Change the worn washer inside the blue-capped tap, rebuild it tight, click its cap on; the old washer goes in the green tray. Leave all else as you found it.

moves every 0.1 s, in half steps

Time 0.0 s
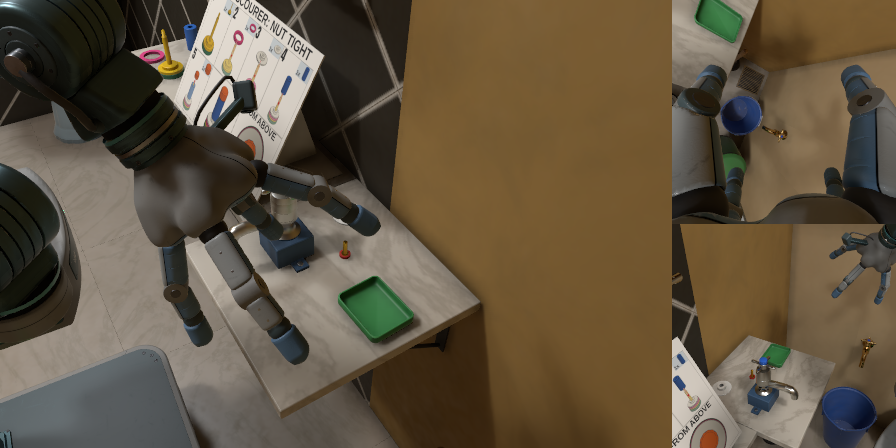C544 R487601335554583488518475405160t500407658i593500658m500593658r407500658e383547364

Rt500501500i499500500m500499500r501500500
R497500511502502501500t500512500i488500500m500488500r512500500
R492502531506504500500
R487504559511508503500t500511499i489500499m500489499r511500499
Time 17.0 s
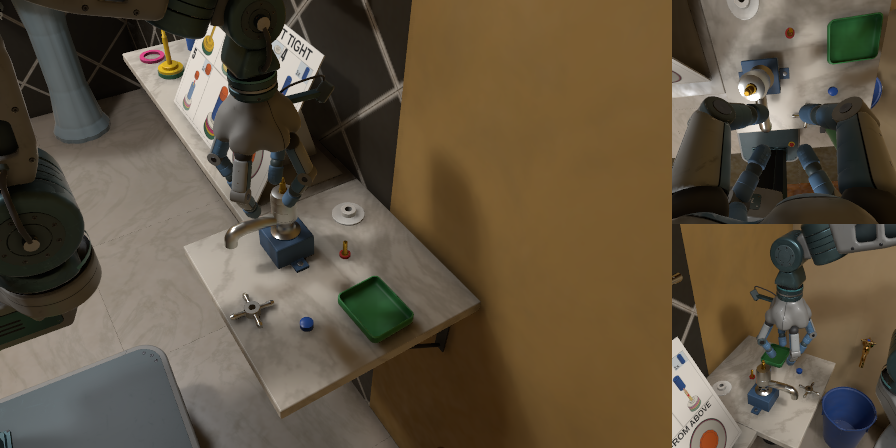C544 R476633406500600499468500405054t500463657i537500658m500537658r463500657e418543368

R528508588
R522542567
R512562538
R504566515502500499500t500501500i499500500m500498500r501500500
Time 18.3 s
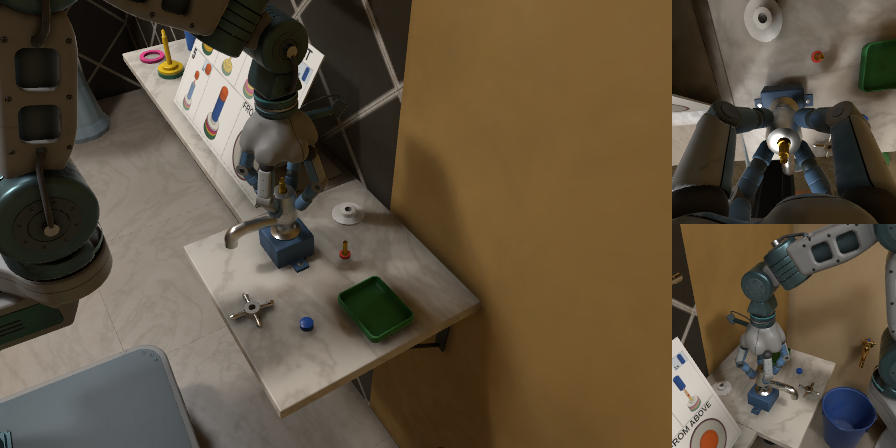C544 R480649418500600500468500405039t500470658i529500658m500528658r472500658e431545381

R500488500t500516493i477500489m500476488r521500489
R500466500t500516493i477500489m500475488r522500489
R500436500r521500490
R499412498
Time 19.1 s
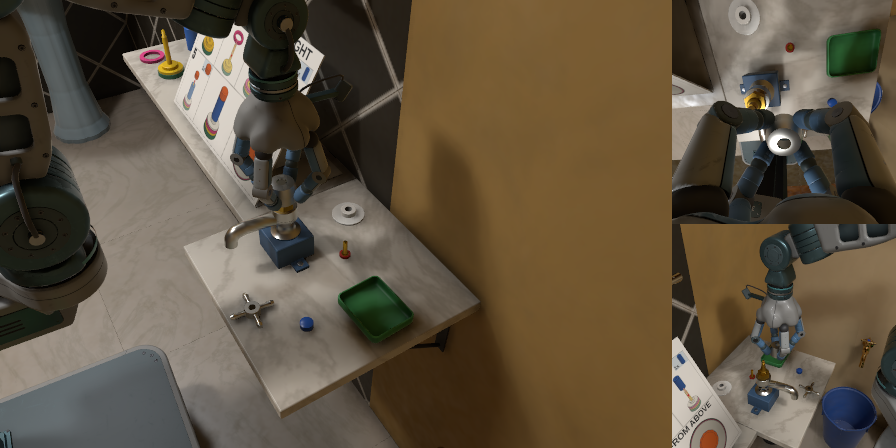C544 R482636403500600500468500405035t500472657i528500657m500527658r473500657e423543372

R508546400e502502460
R509548402
R509548402
R509550404
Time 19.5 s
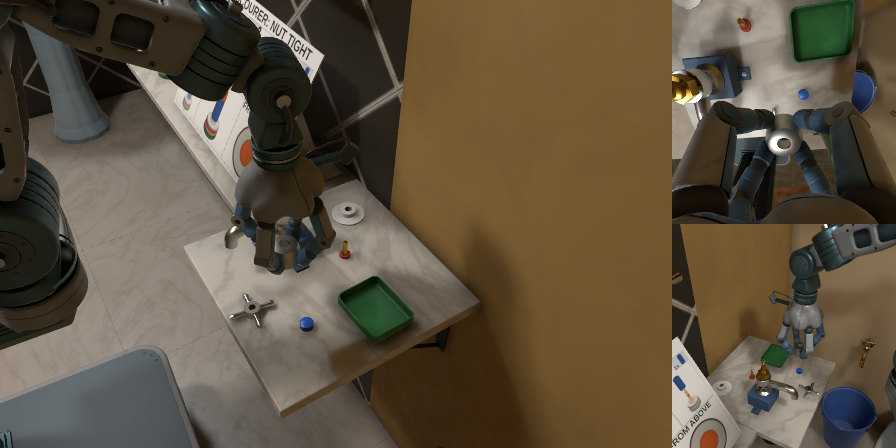C544 R483645385500600500468500405035t500472657i528500657m500527658r473500657e424544365

R509552402
R509554404
R509562417
R506572430
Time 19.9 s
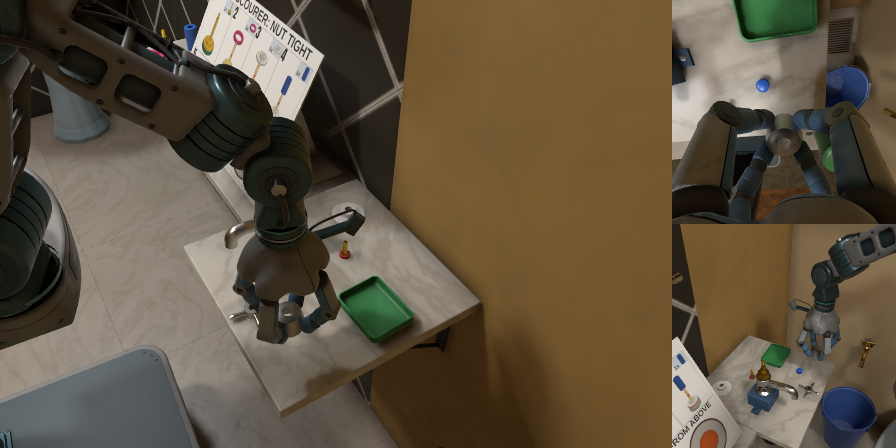C544 R485657365500600500468500405035t500472657i528500657m500527658r473500657e430546359

R503574451
R501570475
R502556493499498498500
R500540500
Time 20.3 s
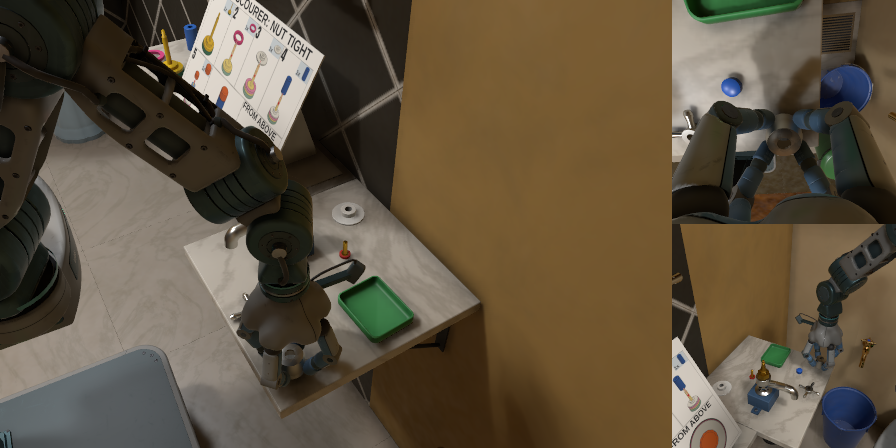C544 R486673359500600500469500405035t500472657i528500657m500527658r473500657e440551357

R500522500
hold
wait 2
Rt500510496i484500493m500483493r515500494
Rt500503499i495500498m500495498r504500498
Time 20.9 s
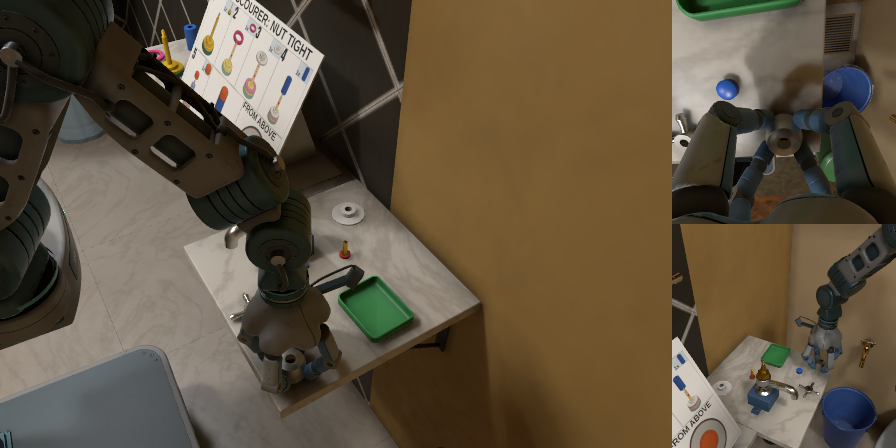C544 R486675358500600500469500405036t500472657i528500657m500527658r473500657e442552357

R501498502t500499500i501500500m500501500r499500500
Rt500497500i503500500m500503500r497500500
Rt500495500i506500500m500506500r495500500
Rt500491500i508500500m500510499r492500500
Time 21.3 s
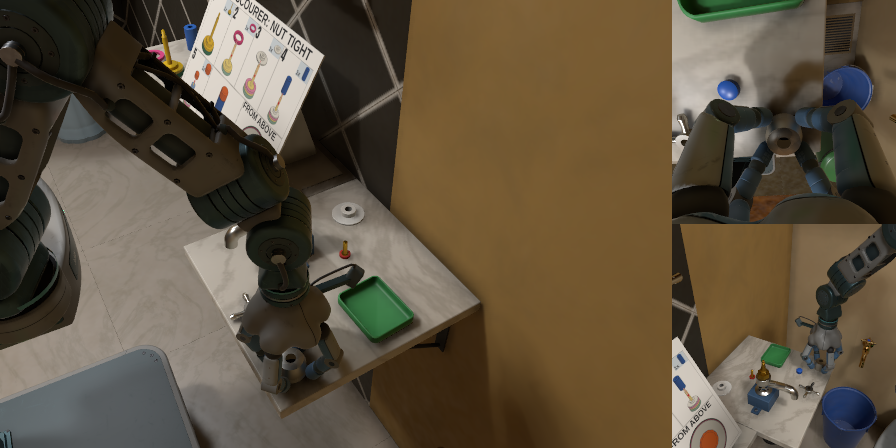C544 R486674359500600500469500405045t500468657i532500658m500531658r469500657e442552357

Rt500494500m500508499
Ri503500500m500504500
R500496500t500504500i496500500m500495500r504500500
R498478501m500496500r504500500e479494493
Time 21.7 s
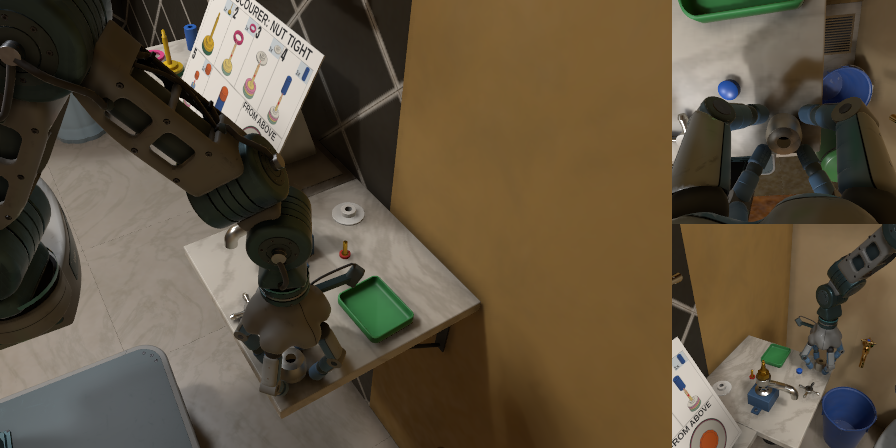C544 R486674359500600500469500405051t500465657i535500658m500535658r465500657e441552357

R498454501i495500500m500495500r504500500
R499426504t500502500i495500499m500496499r504500499
R501408518t500508497i486500495m500486495r513500495
R497406542t500503499i494500498m500495498r505500498
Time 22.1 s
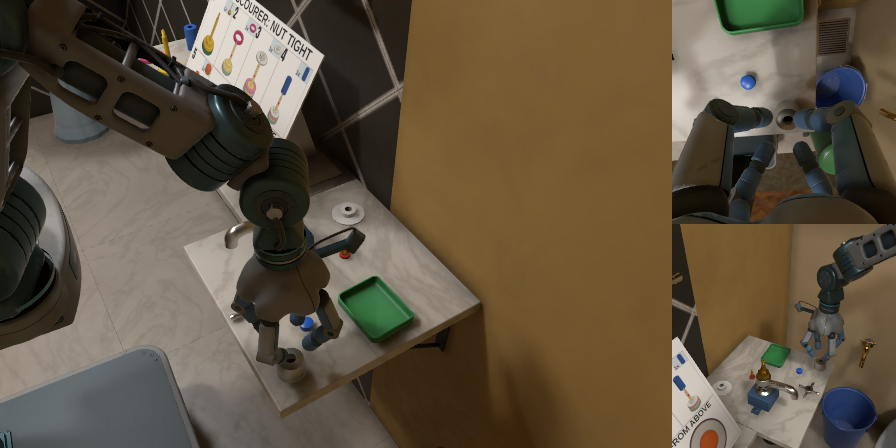C544 R485658361501600500469500405036t500471656i525500655m500526655r474500655e431547356

R494414564501502502500t500507498i489500496m500489496r511500496
R492434585t500497502i508500503m500507503r493500503
R491450598r493500503
R491460604
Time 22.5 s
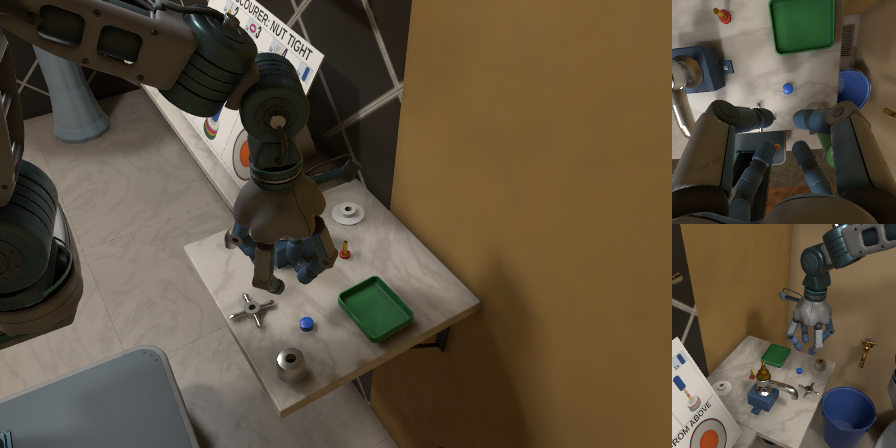C544 R484645377501600500468500405038t500471657i527500656m500528656r472500656e423544362

R491462606i504500501
R489462606t500499500
R489464605e506502531
R491468606500502500500
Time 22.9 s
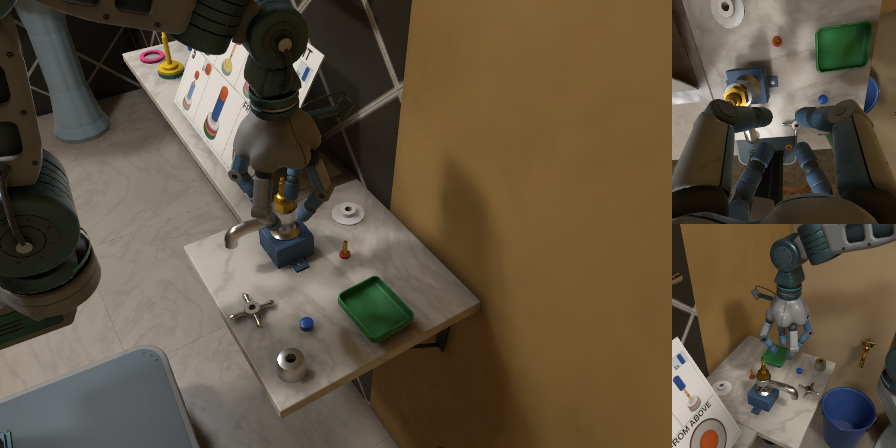C544 R482636402500600500468500405044t500469657i531500657m500531657r469500657e423543369

R490478602
R492510585
R493546558
R497566528
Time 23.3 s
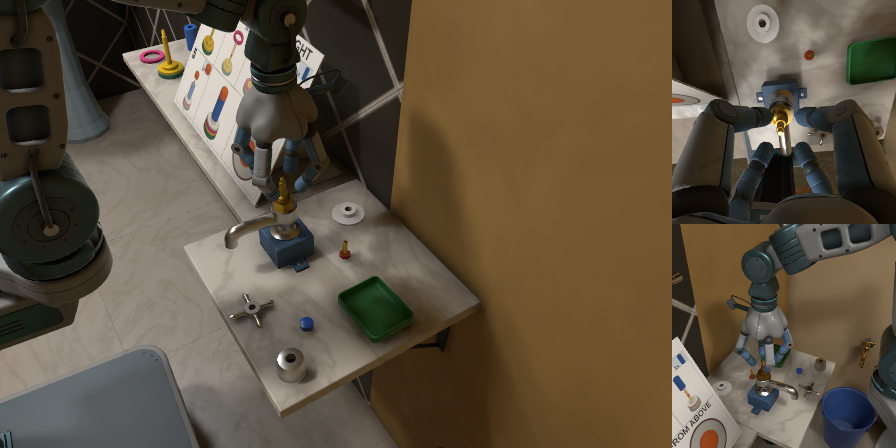C544 R480641417500600499467499405044t500469657i531500657m500531658r469500657e427544378

R498566509t500504500i495500500m500495500r504500500
R500552500
R499536498t500504500i495500500m500495500r504500500
Rt500504500i495500500m500495500r504500500
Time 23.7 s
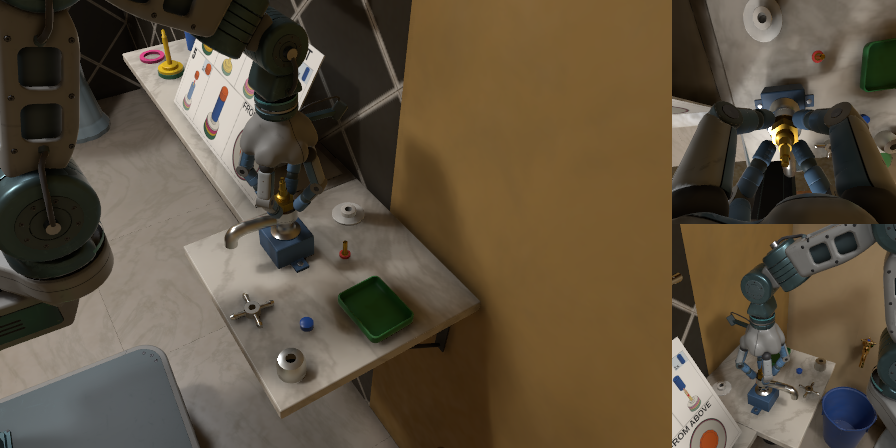C544 R480651418500600500467500405035t500473657i527500658m500527658r473500657e432545382

R499506498t500504500i495500500m500495500r504500500
Rt500504500i500500499m500495500r504500500
Rt500504500i501500499m500500499r504500500
Rt500505500m500500499r499500500
Rt500504498i491500497m500491496r507500497
Rt500512493i478500490m500477489r520500490
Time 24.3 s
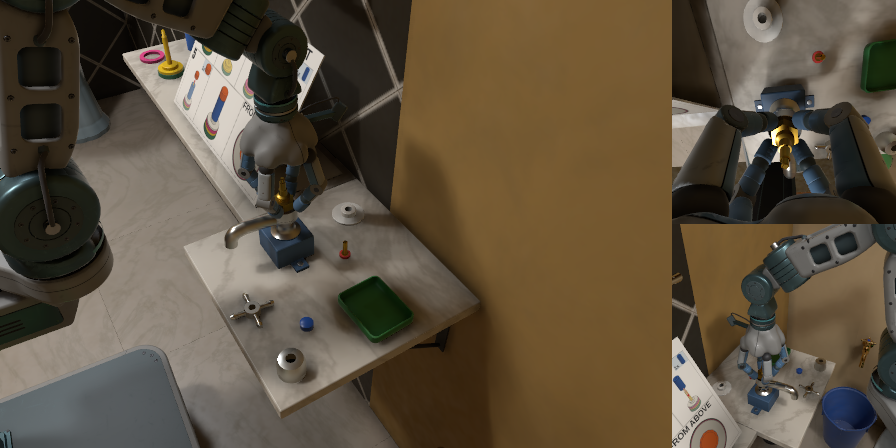C544 R480651418500600500468500405028t500477658i526500657m500524657r476500657e432545382

Rt500520488i467500482m500466481r532500481
R499500498500492500500t500522487i466500480m500465479r533500479
R500500500500454500500t500521488
R500500500500412500500m500467480r532500480
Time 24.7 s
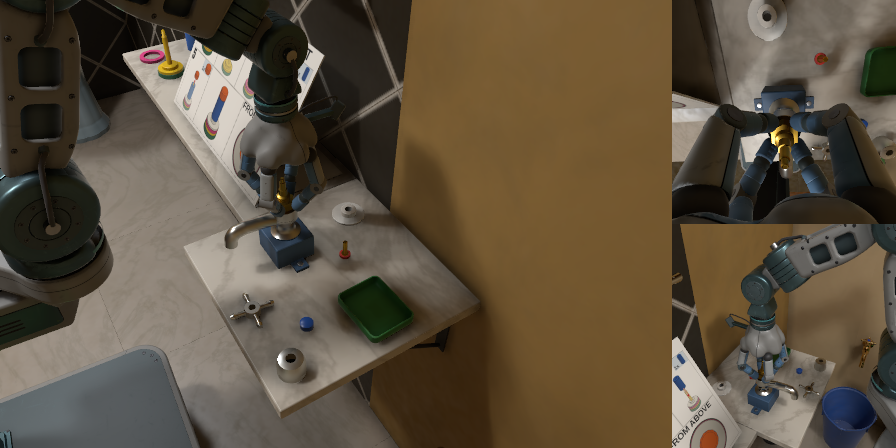C544 R480651418500600500480500402024t500478656i523500656m500521656r478500656e432545382

R500500500500390500500
R500500500501384502500
R500500500502384501500
R500500500502384501500
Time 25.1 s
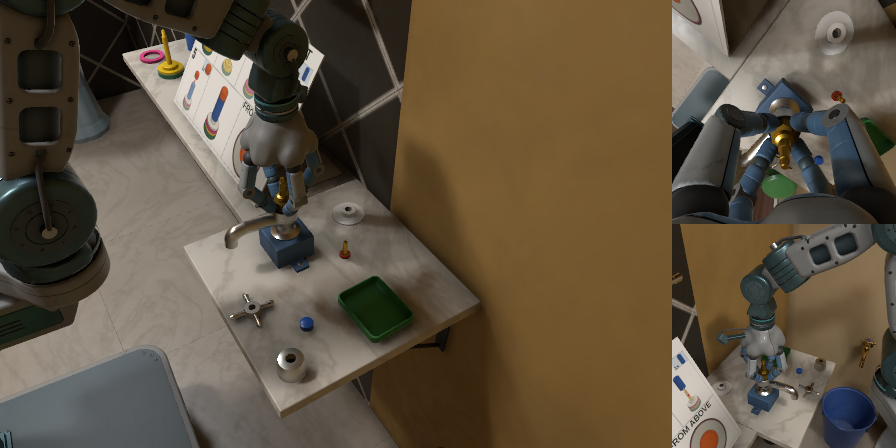C544 R480651418500600499548499413024t500479656i523500656m500521656r478500657e432546381

R501500502501384502500e504508491
R501500502501384502500
R500500500502384501500
R501500502501384502500
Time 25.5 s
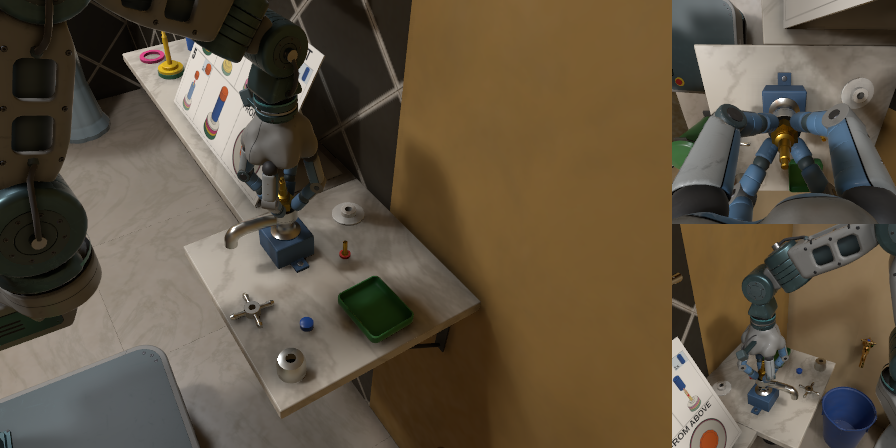C544 R480651418500600500597499478024t500478656i523500656m500521656r478500656e432547380

R501500502501386502500
R501500502501386502500
R499500502500386500500
R499500502498384501500
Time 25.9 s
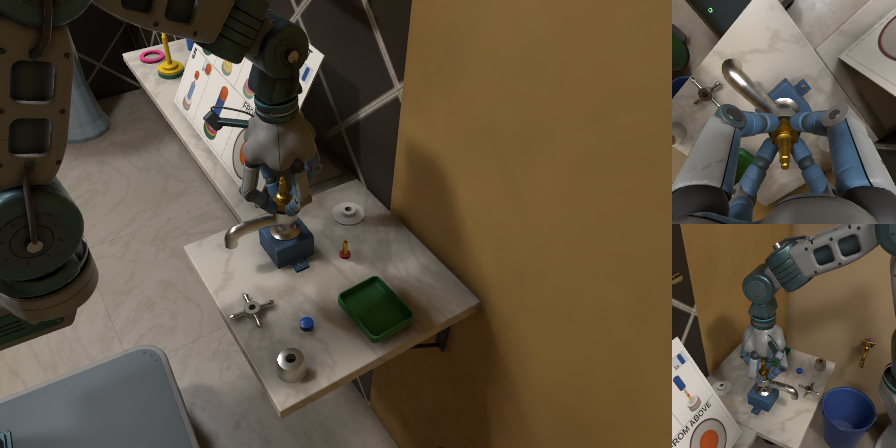C544 R481651418501600501576499565024t500479656i523500656m500521656r478500656e432547379

R498500501498384501500
R498500501499386502500
R498500501498386501500
R498500501498386501500
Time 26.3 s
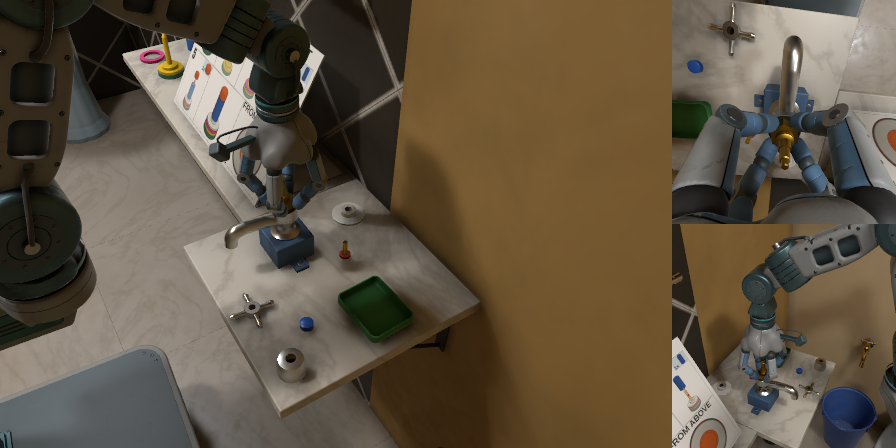C544 R481651418500600500502500600024t500479656i523500656m500521656r478500656e432548379

R498500501500386500500
R498500501500386500500
R498500501498386501500e499506496
R498500501498386501500t500515492i474500485m499475486r525500485
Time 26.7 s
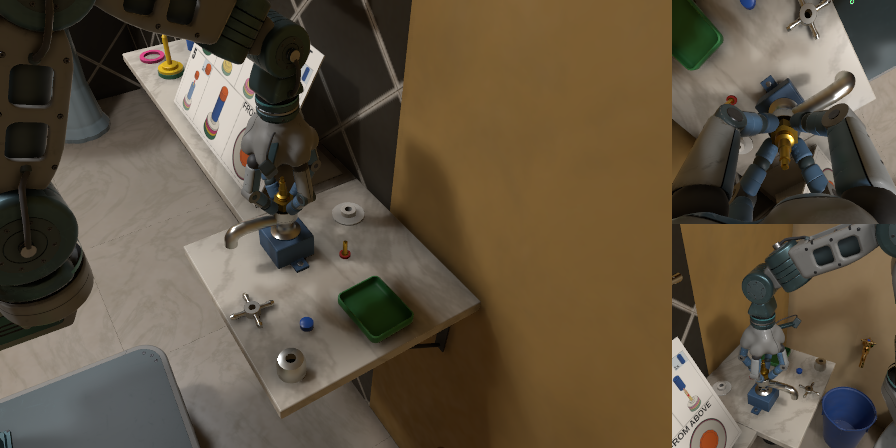C544 R481651418500600501435499576024t500479656i523500656m500521657r478500656e433548378

R498500501500386500500t500505498i491500496m500491496r509500496
R498500501500392500500t500499500i501500500m500501500r499500500
R498500499499432498500t500497500i503500500m500503500r497500500
R499500498499474498500t500495500i505500500m500505500r495500500
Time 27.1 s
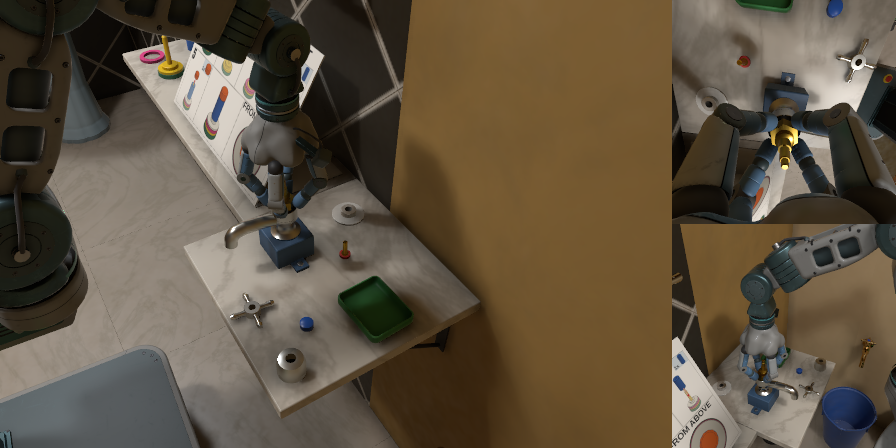C544 R480650418500600500400500505029t500476657i525500657m500523657r476500657e433549378

R500500500t500492500i508500500m500509500r491500500
Rt500492501i506500501
R500500500t500495501
R500500500500508500500
